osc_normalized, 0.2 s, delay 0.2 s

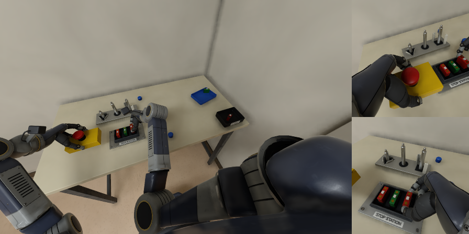R 524 63 54, -3 53 -85, 100 1 -3, 22, tips 15 21 124, 15 71 125, 6 45 63, -10 43 56, -22 42 51. L 492 266 100, 0 -45 -89, -100 0 0, 70, tips 15 -4 124, 24 -89 125, 6 -89 125, -10 -43 56, -22 -42 51. Base. Head -20 50. Camera 105 -25 562, 60 -22 -77, -34 -94 0

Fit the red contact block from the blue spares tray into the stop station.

[-0.001, 0.001, -0.013, 0.000, 0.000, 0.000, 0.86, -0.006, -0.004, -0.001, 0.000, 0.000, 0.000, 0.000, 0.000, 0.000, 0.000, 0.000, 0.000, 0.000, 0.000, 0.000, 0.000, 0.000, 0.000, 0.000, 0.000, 0.000, -0.15, 0.000, 0.000, 0.000, 0.000, 0.000, 0.000, 0.000, 0.000, 0.000, 0.000, 0.000, 0.000, 0.000, 0.000, 0.000, 0.000, 0.000, 0.000, 0.000, 0.000]
